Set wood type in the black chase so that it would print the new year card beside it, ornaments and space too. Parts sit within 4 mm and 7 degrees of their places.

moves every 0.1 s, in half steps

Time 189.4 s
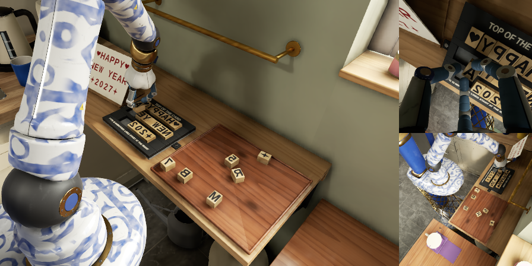C540 R452629441477595522566532432024t500484645i520508646m480509647e458520361

R473512519506488502500
R491506508
R496502502502498501500
R500500500
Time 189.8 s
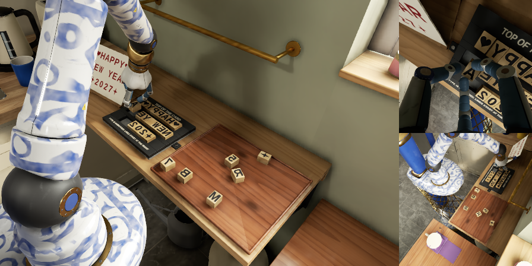C540 R450630442475594523568534435024t500484645i520508646m480509647e458522363

hold
hold
hold
R503500500
R506504500
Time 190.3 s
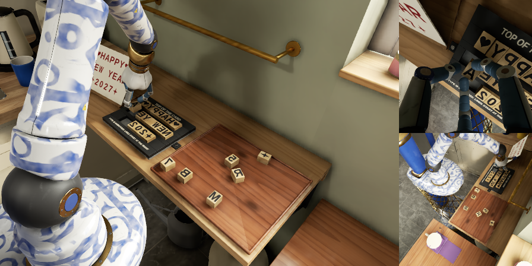C540 R450630442475594524568534435024t500484645i520508646m480509647e459522363

R506508500
R503510500
R501508498
R498508499
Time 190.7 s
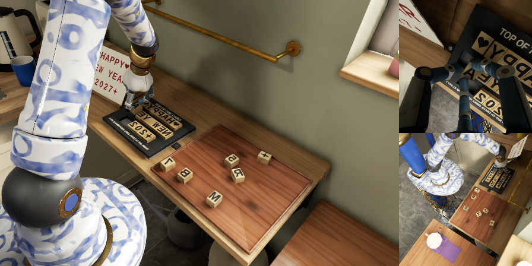C540 R451632442475594524568534435024t500484645i520508646m480509647e459523364

R500510500
R500510500
R501510498
R501510498
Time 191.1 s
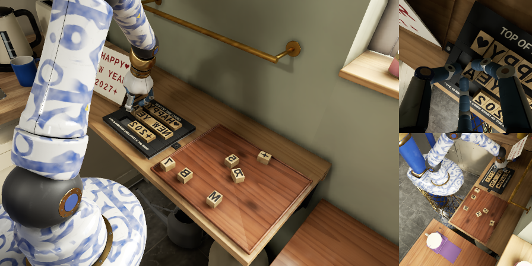C540 R451634442475594524568534435024t500484645i520508646m480509647e460523365

R501510498
R501508498
R501508498
R501508498
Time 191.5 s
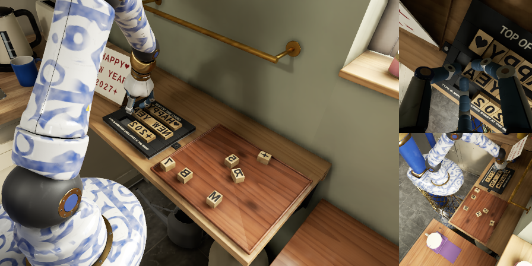C540 R451636442475594524568534435024t500484645i520508646m480509647e460524366

R501508498
hold
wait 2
Rt500499500i493500497m507500497
R500498500t500494501i498503499m502502499
